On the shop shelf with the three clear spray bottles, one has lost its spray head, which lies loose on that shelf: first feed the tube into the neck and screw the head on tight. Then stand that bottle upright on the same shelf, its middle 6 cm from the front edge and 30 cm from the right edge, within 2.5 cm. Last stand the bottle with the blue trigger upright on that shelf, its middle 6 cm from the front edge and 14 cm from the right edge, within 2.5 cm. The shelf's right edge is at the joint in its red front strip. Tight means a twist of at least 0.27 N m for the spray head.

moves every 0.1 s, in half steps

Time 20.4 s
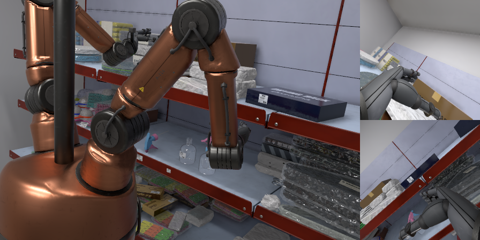C515 R540561478465497594593506535081t513490603i518589604m503590605r489590602e509493420 L474505589589484543546532417081t513510603i518411604m503411605r489410602e387482523

Rt500501500i500499500m500499500r500499500
R496504509496494498500t500504501i500498501r500498500 L491500508502498499500
R489510525494486494500t500510503i500495502m500497501r500496500 L478502518502494499500
R479522550487472487500t500502501i500498501m500497500r500497500 L456508536504486500500
R468534575479458480500t500501500m500499500r500499500 L431512553508478498500
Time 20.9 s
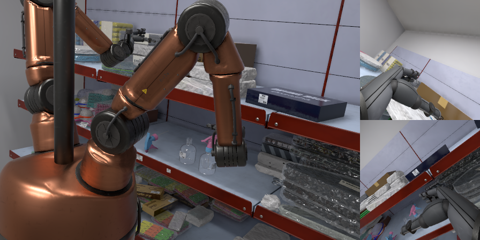C515 R536565486450507586587503550078t513496605i518585606m503587606r490586602e511494421 L467506594585482549552534422081t513510603i518411604m503411605r489410602e387482524

R457542591475450473500t500499500i500498500m500496500r500497500 L417518564508474498500
R446546597473444467500t500504501i500499500m500500499r500496500 L407526567509474499500
R439550597473442463500t500513502i500495501m500497500r500496500 L401536561508476502500
R436552596475444459500t500502500i500499500m500499500r500496500 L400544555508478505500
R434552593480444454500t500508501i500495501m500497500r500497500 L405556547505480509500
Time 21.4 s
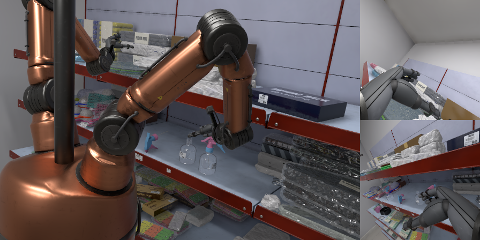C515 R520581511423546544548496588069t513502606i518581606m503584605r490581602e521499430 L441516612573480566567541439081t513510603i518411604m503411605r489410602e387484529

R430552590482444450500t500497498i500498499m500495500r500496500 L411568542502484511500
R429554591484446446500r500496500 L418580535497490511500
R430554593490448443500t500498498i500498499m500495500r500495500 L427590530493496511500
R430552593496450442500t500502499i500497499m500495500r500495500 L438600521487502510500
R430552593500454442500t500505500i500495500m500495500r500495500 L448608515483506510500
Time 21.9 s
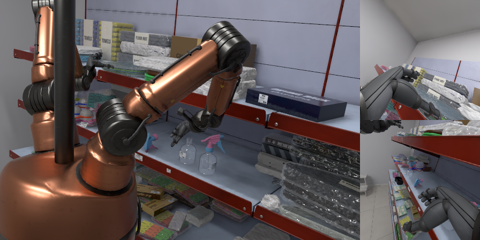C515 R501598535447585502495494600062t513502604i518577605m503577605r490575602e528505454 L420541620571492570565544439081t513510603i518411604m503411605r489410602e389490543

R431550595506458440500t500506500i500495500m500495500r500496500 L460612507478510511500
R432546597511460440500t500506500i500494500m500495500r500496500 L469616502475514508500
R433542598515462440500t500505500i500495500m500495500r500497500 L477618497472518507500
R434540600521466441500i500498500m500499500r500497500 L484618493471522506500
R436538599525468443500t501512500i500494500m500496500 L491618489468524505500
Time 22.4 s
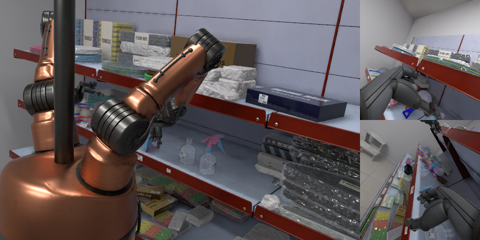C515 R485611563501600505455496589049t513509604i518570605m503571605r490570602e518510486 L414574620582513556550531419081t513510603i518411604m503410605r489410602e388504559

R436536599528470446500t500501500i500499500m500499500r500499500 L498620485469524507500
R438534600533470446500t500509500i500494500m500496500 L500618481469526507500
R442532602537472445500t499496500i500501500m500499500e443558580 L502618480467528508500
R448526596539474449500t500496500 L500614481471530510500e506568541
R455522585538474454500 L500608484474530511500e508568537
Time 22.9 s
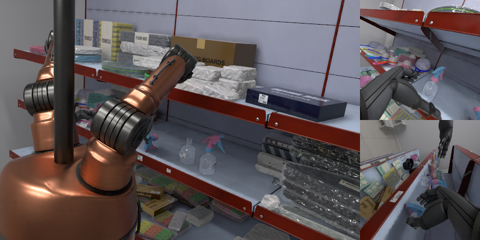C515 R471619592542580542430499572044t513512605i518568605m503568605r490569602e501523509 L415608614591532526525508403081t513510603i518411604m503410605r489410602e388522572

R466516564531480465500t500497500 L499586487478524511500
R483510538520488479500 L499558491486516508500
R495504515510494489500 L499530494494508506500
R499500505504498495500 L500510496498504504500
L502502499
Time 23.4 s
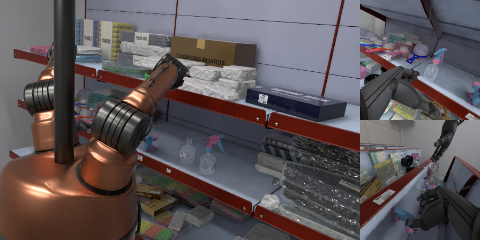C515 R467620600549567556424501565046t513510605i518568605m503569605r490569602e495531516 L414620612591539513514500401081t513510603i518411604m503410605r489410602e389531576

R502500499
L500500500
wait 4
L499498498
hold
R501498497
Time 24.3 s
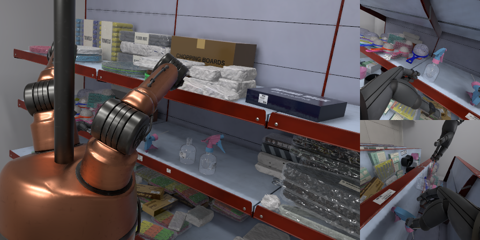C515 R467621600549567556424500565046t513510605i518568605m503569605r490569602e495531516 L414620612591539513514500401081t513510603i518411604m503410605r489410602e389531576

hold
hold
R507506508t500501500i500499500r500497500
R515516517t500506500i500497500m500498500r500494500
R524528528503500501500t500505500i500495500m500495500r500496500
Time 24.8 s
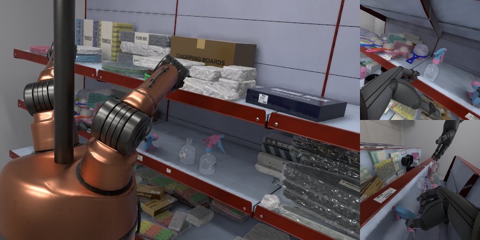C515 R469622602549567556424500565044t513511605i518567605m503568605r490567602e495533516 L414620612591539513514500401081t513510603i518411604m503410605r489410602e389531576

R531538537t500510500i500490500m500489500r500490500
R533540536t500503500i500498500m500499500r500496500
R527536530t500509498i500495499m500498499r500495500
R519524521t500504500i500496500m500495500r500497500
R511512510m500495500
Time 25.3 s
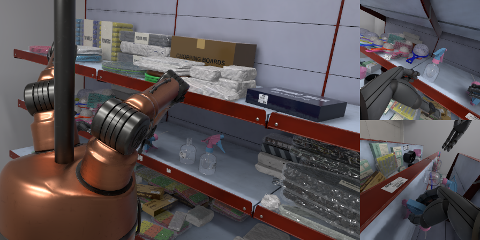C515 R476632610548567557424500565027t513522604i518559605m503562605r490559602e497545519 L414620612591539513514500401081t513510603i518411604m503410605r489410602e389531576

R505504504t500501501
Rt500502500
Rt501510498i500495499m500497499
Rt500502500i500498500m500499500r500495500
Rt500506498i500496499m500497499r500494500
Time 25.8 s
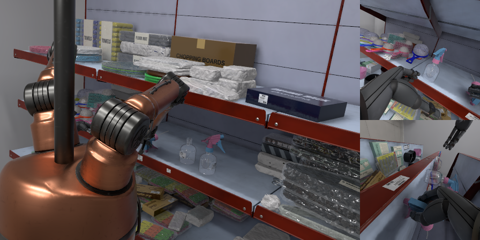C515 R477632611548567557424500565015t513527604i518554605m503556605r490556602e497546519 L414620612591539513514500401081t513510603i518411604m503410605r489410602e389531576

Rt499501501i500497501m500496501
Ri500496500m500496500r500495500
Rm500496500r500495500
Rt500503500i500494500m500495500r500495500
Rt500500499m500495500r500494500
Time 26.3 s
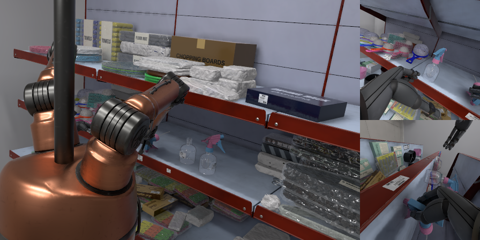C515 R477632611548567557424500565011t513528605i518550605m503551605r490548603e497546519 L414620612591539513514500401081t513510603i518411604m503410605r489410602e389531576

Ri500501500m500495500r500494500
Rm500495500r500500499
Rt500501500m500495500
Rt500499500i500501500m500495500
Rt500505499i500496499m500499499r500499500
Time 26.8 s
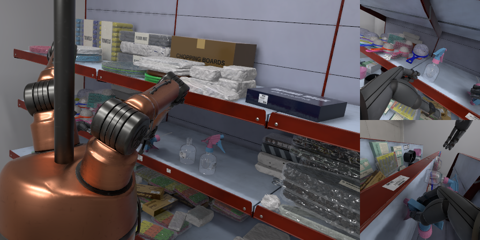C515 R477632611548567557424500565010t513526604i518551605m503545606r490547602e497546519 L414620612591539513514500401081t513510603i518411604m503410605r489410602e389531576

Rt501512496i500492498m500499498r500499500
Rt501519493i500490496m500498497
Rt501517494i499492497m500496497r500498499
Rt501515495i499492497m500494498
hold
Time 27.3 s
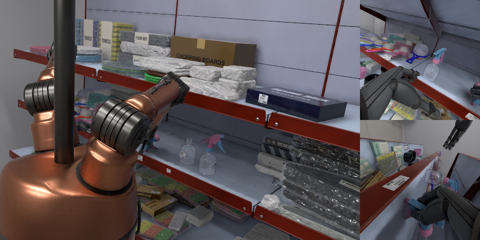C515 R477632611548567557424500565006t513529604i517548605m503546605r489545602e497546519 L414620612591539513514500401081t513510603i518411604m503410605r489410602e389531576

hold
hold
R497490495
R494478490498500501500
R494464474497502507500
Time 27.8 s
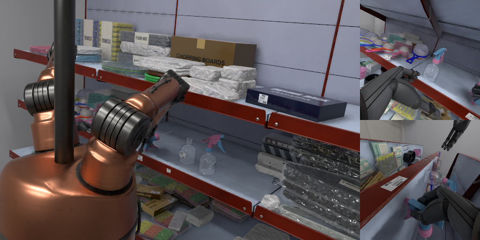C515 R476630610548567556424500565006t513529604i517548605m503546605r489545601e497544519 L414620612591539513514500401081t513510603i518411604m503410605r489410602e389531576

R497452453494504513500e530444473 L503498498
R505446427490506522500e552436455 L515498494
R513448404485508530500e566434439 L532500490
R520452393482508536500 L558502484501500497500
R524458388478508541500 L582502477
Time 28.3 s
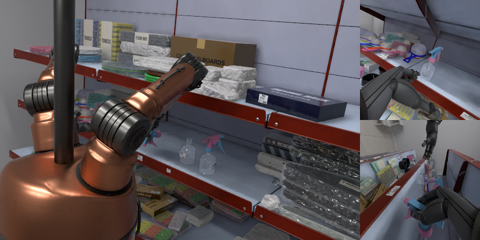C515 R477617588534582546430490570006t513529604i517548605m503546605r489545601e512527505 L422620610592538513514500401081t513510603i518411604m503410605r489410602e392531576

R529466385476508545500 L599502474
R534470385474506546500 L609504472501500497500e560506506
R541476385472504547500 L613504470e566512505
R546484386470504551500 L613504470501500497500e567512502
R555490388466504553500t500515495m501494497 L610504469501500497500
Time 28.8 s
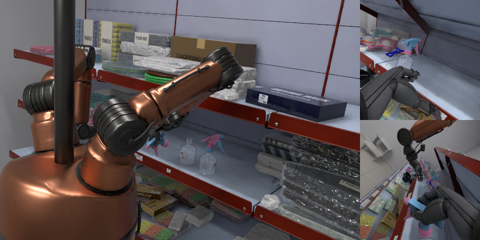C515 R486610556496598521441480579006t513529604i517548605m503546605r489545601e533521476 L451621602592536513514500401081t513510603i518411604m503410605r489410602e408533577

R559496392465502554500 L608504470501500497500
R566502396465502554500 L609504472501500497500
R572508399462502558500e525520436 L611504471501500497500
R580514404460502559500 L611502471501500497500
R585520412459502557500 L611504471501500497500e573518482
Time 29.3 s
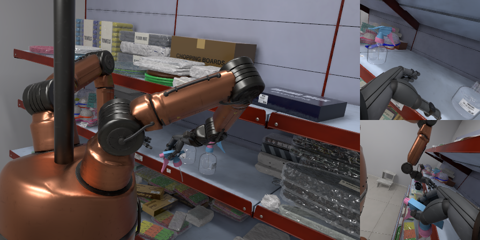C515 R500610529452587493453481586006t513529604i517548605m503546605r489545601e542526455 L479622595593534513514500401081t513510603i518411604m503410605r489410602e425537575

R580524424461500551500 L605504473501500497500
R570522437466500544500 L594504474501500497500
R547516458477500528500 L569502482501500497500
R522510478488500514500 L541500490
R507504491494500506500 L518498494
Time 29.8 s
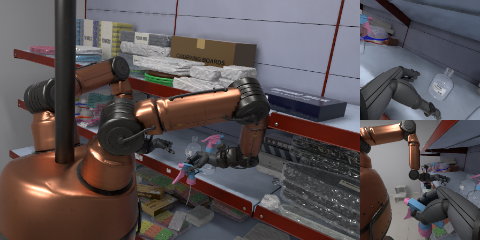C515 R517615512423557472460491591006t513529604i517548605m503546605r489545601e546537454 L504623588594531513514500401081t513510603i518411604m503410605r489410602e439542571

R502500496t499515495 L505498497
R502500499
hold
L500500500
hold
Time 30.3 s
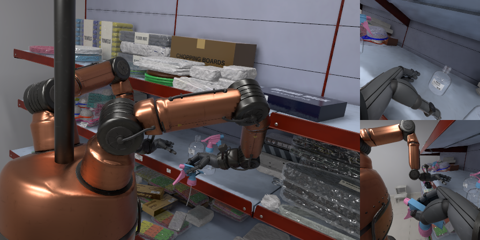C515 R517615511422556471460491591006t513529604i517548605m503546605r489545601e546538454 L505623588594531513514500401081t513510603i518411604m503410605r489410602e440542571

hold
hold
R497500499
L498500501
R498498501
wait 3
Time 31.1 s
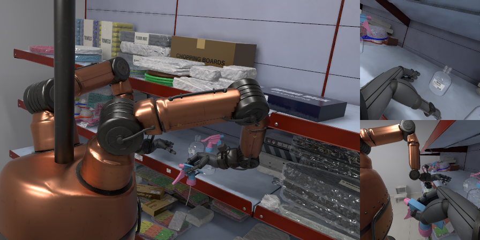C515 R517615511423556471460491591006t513529604i517548605m503546605r489545601e546538454 L505623588594531513514500401081t513510603i518411604m503410605r489410602e440542571

L508496509500498500500
L518494522500494500500
L533494536500492500500
L548496546499492498500
L560500546500492500500
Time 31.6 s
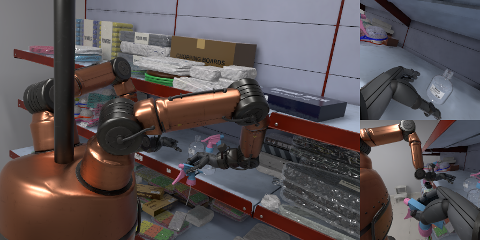C515 R517615511423556471460491591006t513529604i517548605m503546605r489545601e546538454 L512622596594530518519500402081t513510603i518411604m503410605r489410602e442543570

L565508538500494500500
L567514527500496500500
L567520518
L557518513
L545514508
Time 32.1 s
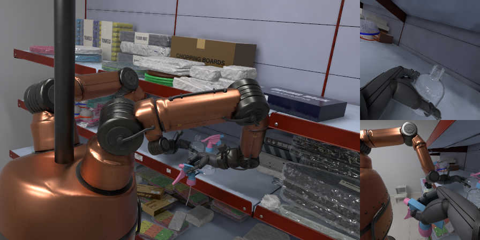C515 R517615511423556471460491591006t513529604i517548605m503546605r489545601e546538454 L530626603593531521522500402081t513510603i518411604m503410605r489410602e450552566

L527508507
L514504503
Rt498515494i500493498m501494496r501500500
L502500499
Lt500495501i500505501m500506500r500506500
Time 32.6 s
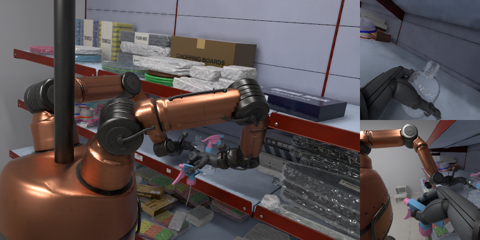C515 R517615511423556471460491591006t512529604i517548605m503546605r490545602e546538454 L534628604593531521522500402081t513510603i518411604m503410605r489410602e452555564

Lt500489501i500512501m500512500r500512500
Li500513501m500512500r500512500
Lt500487500i500512500m500512500r500512500
Li500506500m500511500r500511500
Lt500489501m500501500r500501500
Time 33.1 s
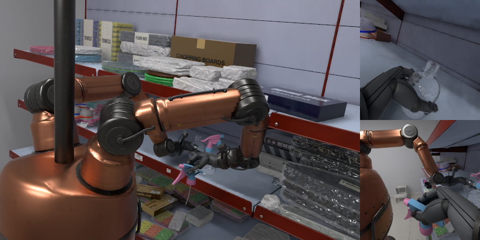C515 R517615511423556471460491591006t512529604i517548605m504546605r490546602e546538454 L534628604593531521522500402064t513500604i518424605m503423605r489423602e452555564

Lt500476500i500510501m500503500r500503500
Rt500515495m500493497r499499500 Lt500465497i499516500m500506499r500504500
Lt501467497m500508499r500505500
Lt501467496i499520499m500511499
Li500520499
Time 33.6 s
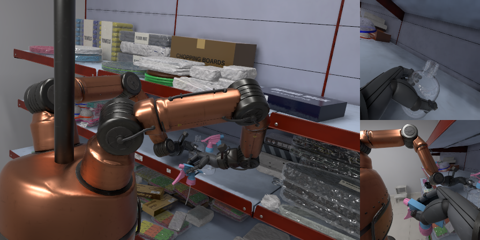C515 R517615511423556471460491591006t512529604i517548605m504546605r489546602e546538454 L534627604593531521522500402062t514497605i517423606m503423605r489423602e452555564

Rr501498499 Lt500467495
hold
L499498498
L496490498
L492480491
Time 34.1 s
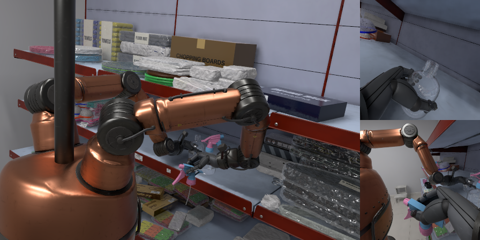C515 R517615511423556471460491591006t512529604i517548605m504546605r490546602e546538454 L534626604593531521522500402061t513497605i518424606m503423605r489423602e452554565

L483470475500506500500
L471464459501512502500
L457464440501522502500
L448470421501532502500e469440507
Rt501515495 L442480411500538504500e466450509
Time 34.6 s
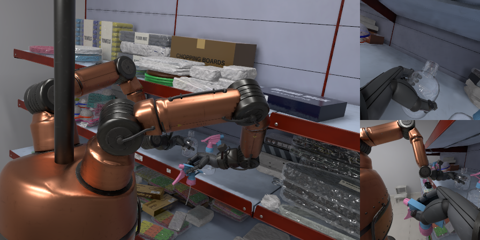C515 R517615511423556471460491591006t512529604i517548605m504546605r490546602e546538454 L523618587594533502502501400061t513497605i518424606m503423605r489423602e446541566

L442488402500542504500e466460509
L441498400499548503500t499468496m501511499r501506500
L443512401498552504500
L447524403498554504500
R498500501 L452538408498556501500
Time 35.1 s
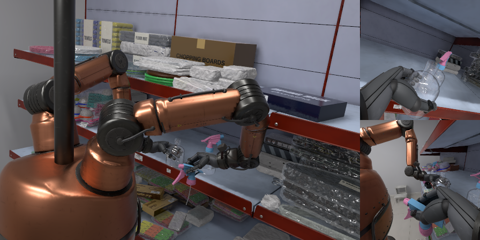C515 R517615511423556471460491591006t513529604i517548605m504546605r490545602e546538454 L509620562586536464462500408061t513498605i518424606m503423605r489423602e438535570

R494500506 L458556413497560502500e497544514
R485498514 L465572418497562502500e511558510
R470496527501498502500 L473586428496560500500e522576506
R457496542 L479596438495558499500e527594498
R447496552500498500500e497506514 L488606449496556498500e534604487
